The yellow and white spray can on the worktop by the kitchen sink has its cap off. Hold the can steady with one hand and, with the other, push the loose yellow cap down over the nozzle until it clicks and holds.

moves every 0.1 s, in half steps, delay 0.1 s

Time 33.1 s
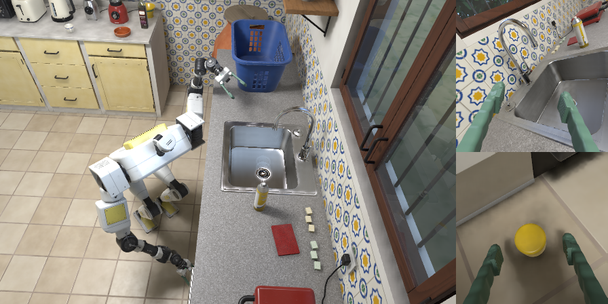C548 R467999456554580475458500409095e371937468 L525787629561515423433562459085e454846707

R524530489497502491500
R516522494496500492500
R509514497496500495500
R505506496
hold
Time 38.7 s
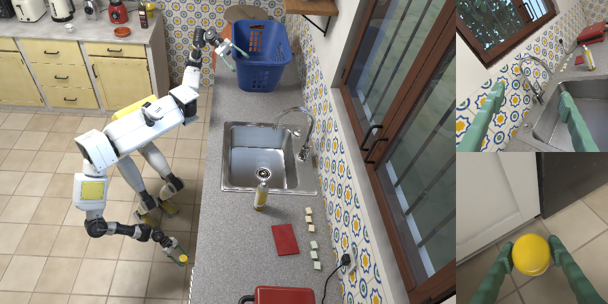C548 R451984459561574471457500410052e339887463 L524741630562515423433562459085e452798715

R500462500e501458510 L500464500e499458509
R500458500e500456507 L500458500e502456508
R500458500e500456507 L500458500e502456508
R500460500e500456507 L500458500e500454507
R500460500e500458507 L501460498e500456507
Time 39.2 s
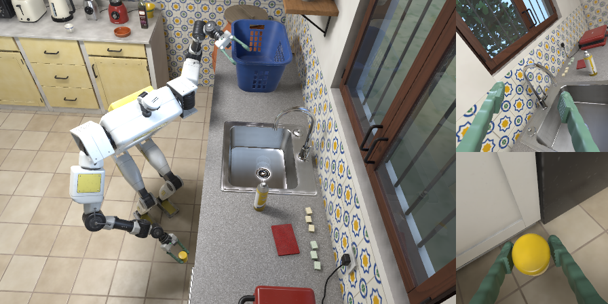C548 R451972459561574471457500410052e339874465 L524729630562515423433562458085e452786718

R499460502e499458504 L501460498e501456506
R500462500e499460504 L501462498e501458506
R500464500e501460506 L500462500e501460506
R500462500e499460504 L500460500e501458506
R500462500e499460504 L500462500e499458504
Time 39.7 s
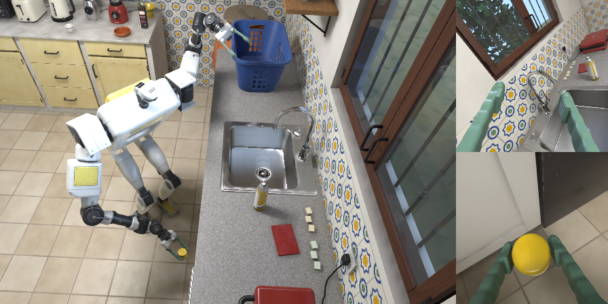C548 R451961459561574471457500410052e339863467 L525718630562515423433562459085e453774719

R500462500e499460504 L500462500e499458504
R500462500e499460504 L500462500e501458506
R500458500e498460503 L501460498e501456503
R500460500e498460503 L501460498e501456503
R500462500e501460503 L500460500e501458503
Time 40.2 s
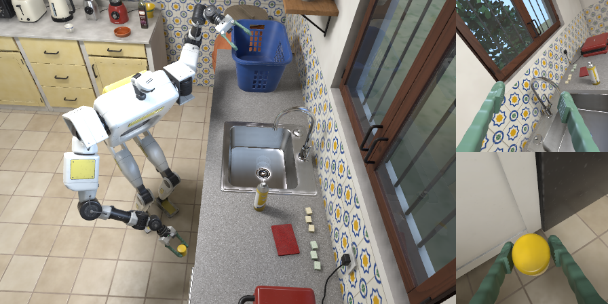C548 R451950459561574471457500410052e339852468 L525707629561515423433562459085e452762721

R499460502e499460502 L500458500e501456503
R499460502e498460503 L500460500e501456503
R500460500e498460503 L500460500e501456503
R500458500e499460502 L501460498e501456503
R499462502e499460502 L501460498500500500500e501456503
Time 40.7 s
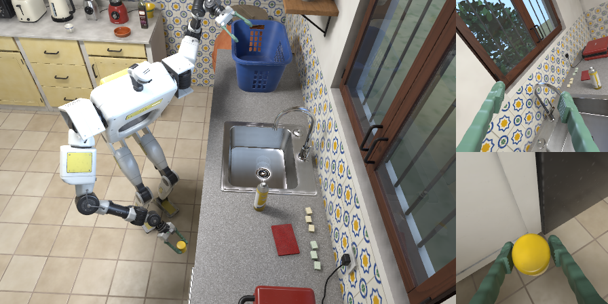C548 R451939459561574471457500410052e339841469 L525695629562515423433562459085e452750722

R500466500e501462506 L500466500e501462503
R500472500e503464509 L500472500e501468506
R499480502502500501500e503472507 L502478501e501474503
R499488502e501484503 L503486499
R499492502e497494501 L501492498
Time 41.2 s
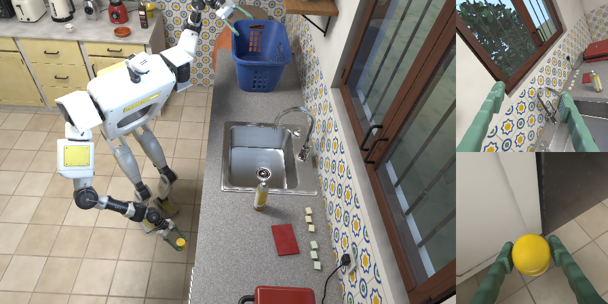C548 R450931460560574472457500410052e339831470 L525687629562515423433562459085e453740723

Re498498499 L498496499502500501500
R500498500
L500498500
hold
hold
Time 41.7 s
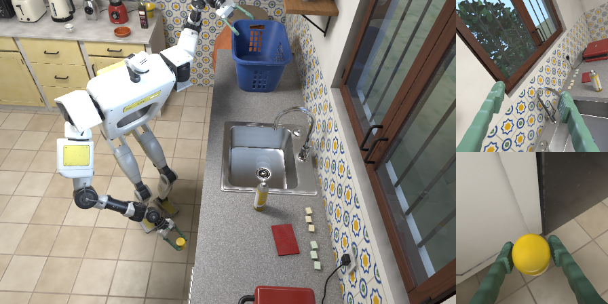C548 R450931460560574472457500410052e339830470 L525687629561516423433562459085e452738723

R501494498 L499494502
R502480497e500484500 L496482502498500499500e498488503
R503462495498500499500e501466503 L495466504e497472505
R504450493e501456503 L498454503e497458505
R501448498e497454501 L499450502e497450505
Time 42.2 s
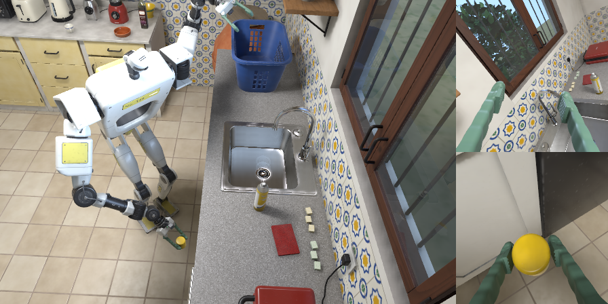C548 R451925459561574471457500410052e339826470 L525681630562515423433562459085e452735723

R499452502e498454503 L500452500e497450505
R496466502e502458511 L502464497e500458507
R495486504502500501500e507470514 L505482496e503474507
R496502507 L505498496e502492504
hold
